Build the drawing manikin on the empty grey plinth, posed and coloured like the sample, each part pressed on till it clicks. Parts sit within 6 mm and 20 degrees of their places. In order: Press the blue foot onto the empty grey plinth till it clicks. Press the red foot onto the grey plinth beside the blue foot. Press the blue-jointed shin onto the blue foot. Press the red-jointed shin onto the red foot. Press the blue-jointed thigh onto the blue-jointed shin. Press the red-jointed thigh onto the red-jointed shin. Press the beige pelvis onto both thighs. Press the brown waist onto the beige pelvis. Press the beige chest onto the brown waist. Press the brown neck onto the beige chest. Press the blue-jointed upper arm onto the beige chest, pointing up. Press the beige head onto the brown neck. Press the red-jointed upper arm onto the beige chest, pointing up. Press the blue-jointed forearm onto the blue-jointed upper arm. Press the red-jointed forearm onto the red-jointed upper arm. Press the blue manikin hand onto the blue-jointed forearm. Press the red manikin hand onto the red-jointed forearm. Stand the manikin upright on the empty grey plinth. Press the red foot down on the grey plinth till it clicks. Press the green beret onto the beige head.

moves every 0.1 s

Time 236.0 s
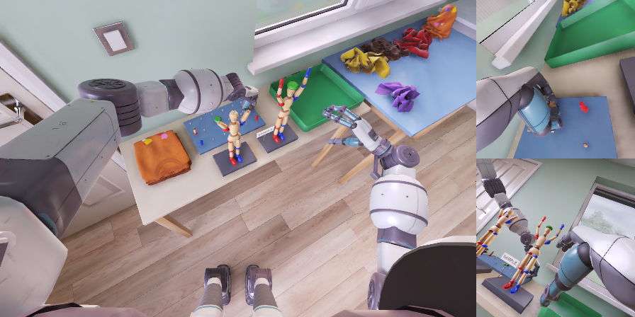C562 R595652363435550557462414533119t521486652i530630654m506630654e601647224 L519691423501600500449501414001t524460633i527431635m509446586e430587329

L500492500t500493498m500500496
L500483498t501493497m500500496
L499473494m500500496
L498464487m500499497e475479503
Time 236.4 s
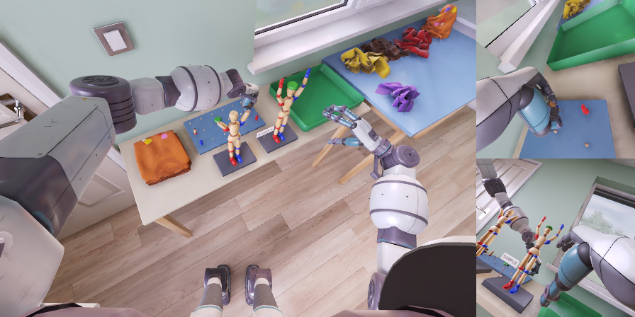C562 R595652362435550557462414533119t521486652i530630654m506630654e601647223 L518685421501600501449501414001t524460633i527431636m509446581e426584329

L497458478t501492497i502508495
L496455472499501500500m500498499
L496454468
L497454467e468477497
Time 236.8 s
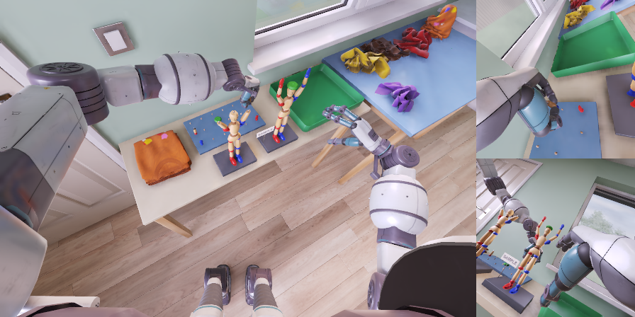C562 R595652362435550557462413533119t521486652i530630654m506630654e601647224 L517667411501600501448502414002t524460633i528431635m509444579e412576329

L497455466e471476497
L497456466499501500500e473477496
L497456466e475478495
L497456466
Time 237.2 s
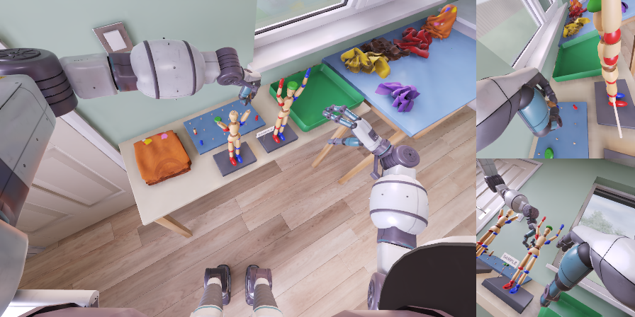C562 R595652362435550557462413533119t521486652i530630654m506630654e601647223 L516648398501600502448502415002t524460633i528431635m509444579e400567327

L497456464
L496457463499501501500
L496459462e481478494
L495461461e481478494
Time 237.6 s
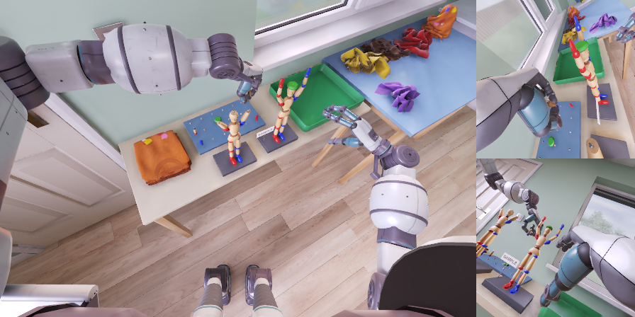C562 R595652362435550557462413533119t521486652i530630654m506630654e601647224 L514631383501600502447502415002t524460633i528431635m509444579e391560324

L494464458498501500500e481480493
L492469457e481485491
L492474459e483487491
L493481466499501500500
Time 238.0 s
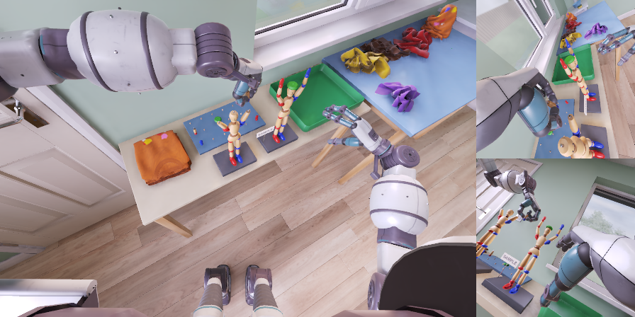C562 R595651363435550557462413533119t521486652i530630654m506630654e601647224 L512617366502600501447502415002t524460633i528431635m509444579e383553320

L495492476
L497498487
hold
L500501499
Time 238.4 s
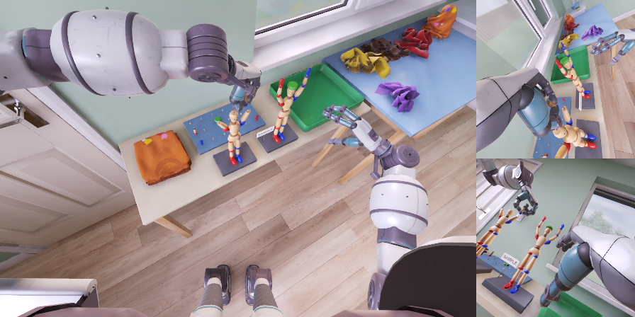C562 R595652362435550557462414533119t521486652i530630654m506630654e601647223 L510615359502600501446502416002t524460633i528431635m509444579e380552318

hold
hold
Lt503492497i501508496
hold
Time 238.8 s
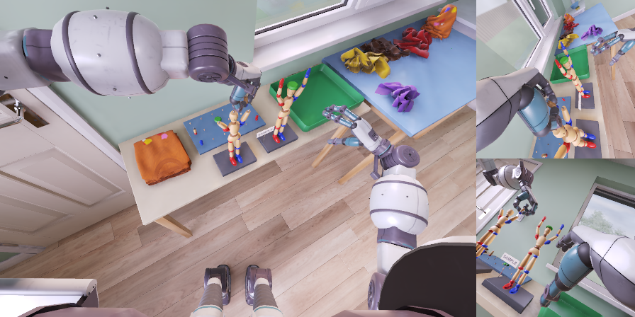C562 R595652362435550557462414533119t521486652i530630654m506630654e601647223 L510615359502600500446501416002t524460633i528431635m509444579e381552318

hold
L501500500500500501500
L503501499501500502500
L505501498502500503500
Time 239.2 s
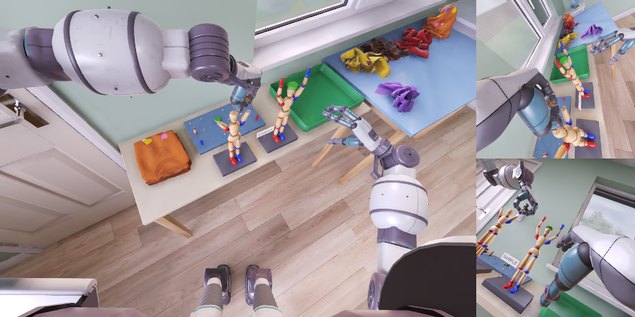C562 R595651362435550557462414533119t521486652i530630654m506630654e602647223 L510615359500600501446501416002t525460633i528431635m509444579e382552319

L506502498502500503500
L505503498502500503500
L504505498502500503500
L502505499502500503500
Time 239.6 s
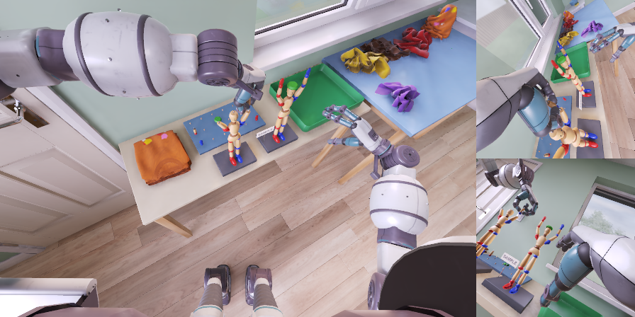C562 R595652362435550557462414533119t521486652i530630654m506630654e601647223 L512616358497600503446501416002t525460633i528431635m509444579e385553321

L502504499
L501503500
L500503499
L499503500
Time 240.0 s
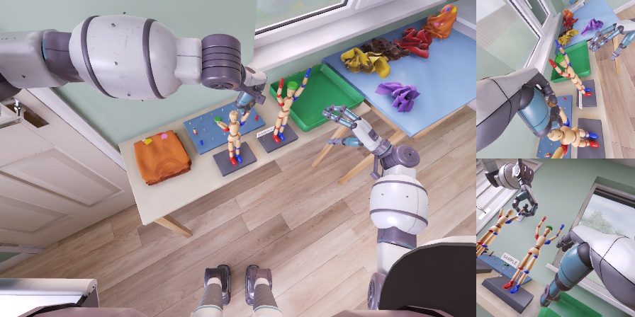C562 R595652362435550557462414533119t521486652i530630654m506630654e601647223 L513618358495600505446501416002t525460633i528431635m509444579e386553322

L500503500
L500504500
L500505500
L500505500
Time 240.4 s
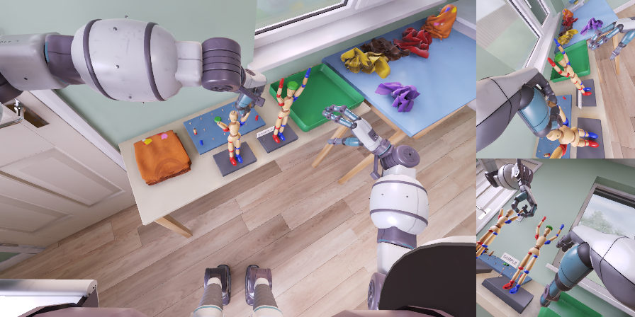C562 R595652362435550557462414533119t521486652i530630654m506630654e601647223 L513619358495600505446501416002t525460633i528431635m509444579e386554322

L500505501
hold
L500502500
hold
hold
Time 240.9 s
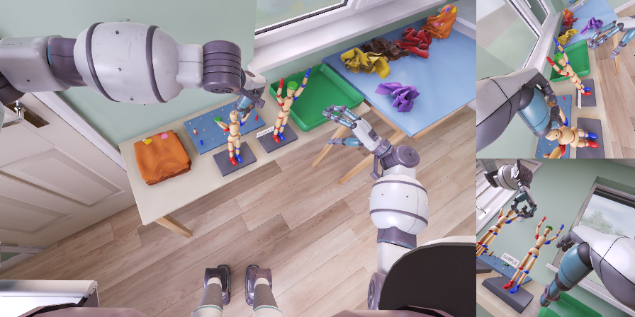C562 R595652362435550557462414533119t521486652i530630654m506630654e601647224 L513621358495600505446501416002t525460632i528431635m509444579e386555322

hold
Lt502488495i502511494
Lt502485494i502514492
L500503500t502484494i502515492e500498500
L500504500i500515491e501499501
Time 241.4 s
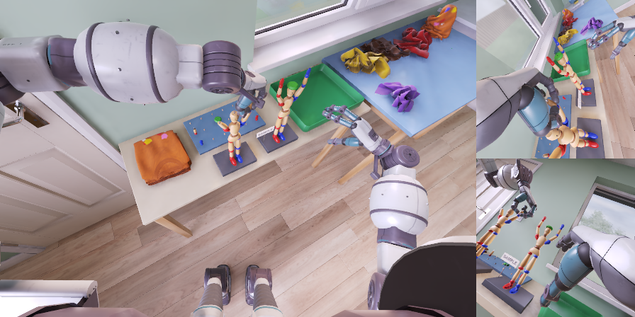C562 R595652363435550557462414533119t521486652i530630654m506630654e601647224 L513621358495600505446501416000t524457632i534433635m509444579e386555322

L501505501t504486494i497515491e501501501
L501507501e501504501
L500508501i502515491e501503500
L500509501
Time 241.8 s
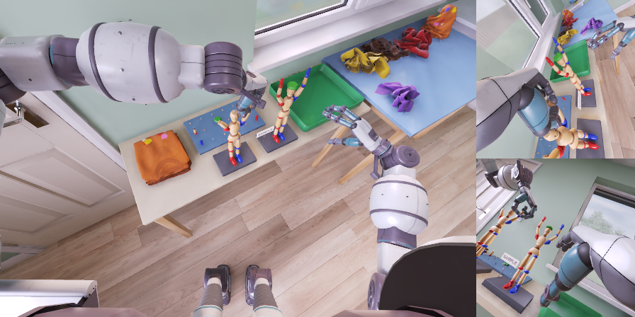C562 R595652363435550557462414533119t521486652i530630654m506630654e601647224 L513621359495600505446502416000t524458632i530431636m509444579e387555323

L500510500
L501510500i497516490
L500508500
L498506500
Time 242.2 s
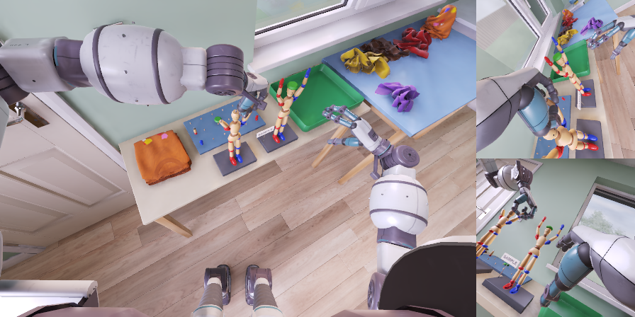C562 R595652363435550557462414533119t521486652i530630654m506630654e601647224 L514622359495600505446502416000t523456630i531431636m509444579e388556323

L496503499t506488496
L495501499
L495500499
L496500499
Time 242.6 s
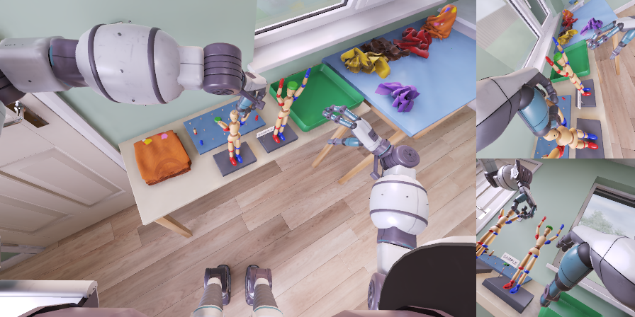C562 R595652362435550557462414533119t521486652i530630654m506630654e601647223 L513621358495600505446502416000t523457631i531431636m509444579e386555322

hold
hold
hold
L500500500500500500500
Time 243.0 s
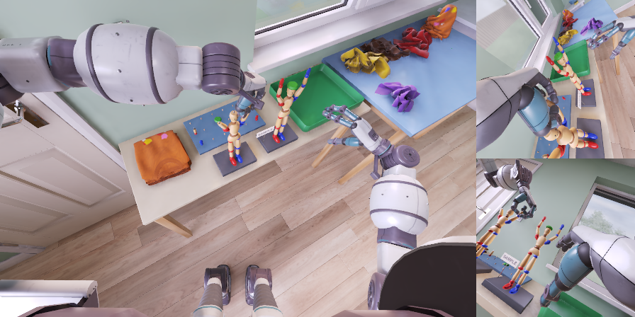C562 R595651362435550557462414533119t521486652i530630654m506630654e601647223 L513621358495600505446502416000t524457631i530431636m509444579e386555322

hold
Lt505487495i501517488
hold
Lt503492497i501511493
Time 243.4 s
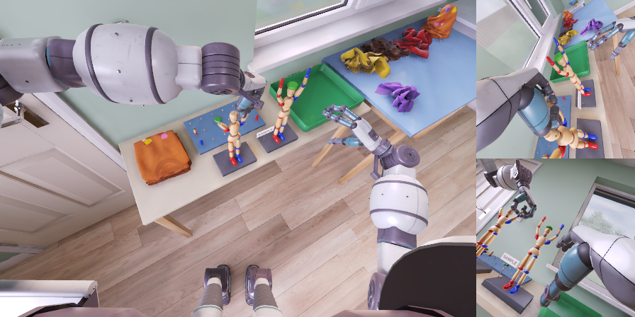C562 R595651363435550557462414533119t521486652i530630654m506630654e601647224 L513621358496600505446502416000t525458632i527431636m509444578e386555321

Lt500498499i503503498
Lt499500499i502500500
Li501499500
Lt499501500i501499500
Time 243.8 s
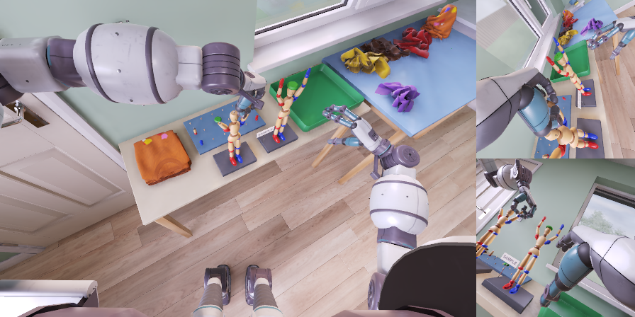C562 R595652362435550557462414533119t521486652i530630654m506630654e601647223 L513621358496600505446502416001t525458632i530430637m509444578e386555322

Li501499500
Lt499504500i500495500
Lt499509502i498490499m500502506
Lt499508501i497492499m500500507
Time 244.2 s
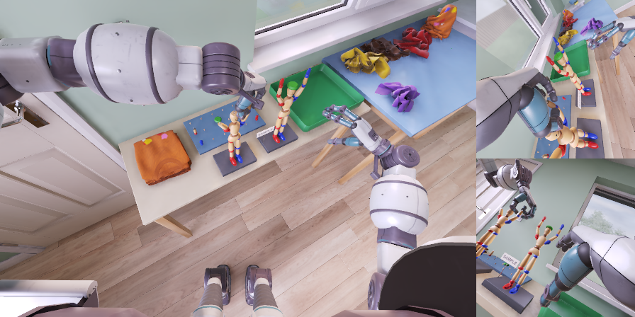C562 R595652362435550557462414533119t521486652i530630654m506630654e601647223 L513621358496600505446502416011t524465633i529422636m509445582e386555322

Lt500503501i497496499m500501508
L500499500t500499500i498499500m500503510
L500495500t500497500m500501511
L500488499t500497500i499500500m500499510
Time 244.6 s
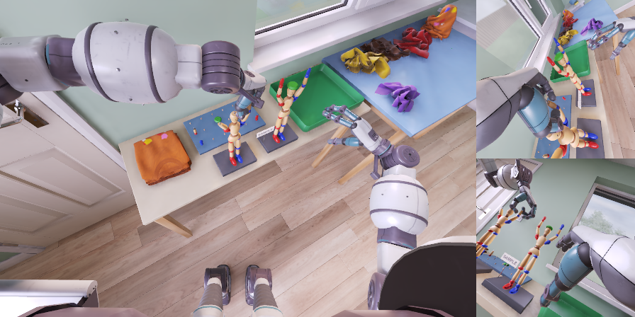C562 R595652362435550557462414533119t521486652i530630654m506630654e601647223 L513620358496600505446502416011t524465633i527420636m509447595e386555322

L501477499m499497507
L501472499500500501500m500499501
L499475499m500501498
L495484502499499500500m500501497e496487499
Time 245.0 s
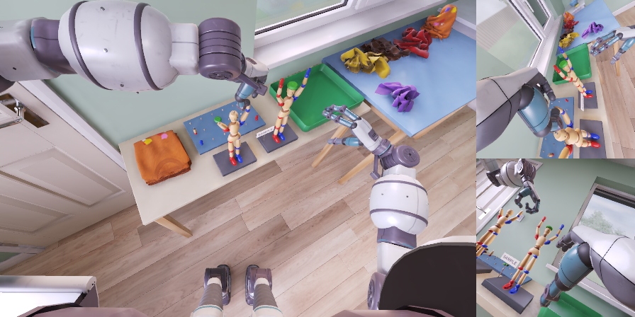C562 R595652363435550557462414533119t521486652i530630654m506630654e601647224 L512610358495600505446502416010t524463633i526420636m508446597e386550322

L486497507m500501497
L476510511499498499500
L467522514499498499500m500500498
L462530516499498499500
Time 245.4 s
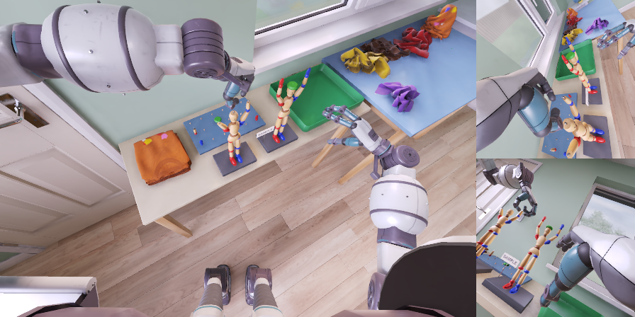C562 R595652362435550557462414533119t521486652i530630654m506630654e601647223 L502615363496600504448501415009t524463633i526420636m508446594e379550317

L461535517499497499500m500499499e474512477
L463538518500497499500e477511478
L464539517500497499500
L464540517500497499500
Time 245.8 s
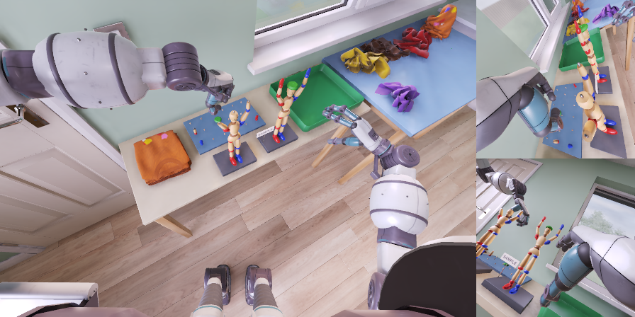C562 R595651363435550557462414533119t521486652i530630654m506630654e601647224 L487630370497600503451501413010t524463633i526420636m508445593e369555309

L465541516499497499500
L466542516499498499500e487513484
L467542516500498499500e489511485
L467543516500497499500e491512487
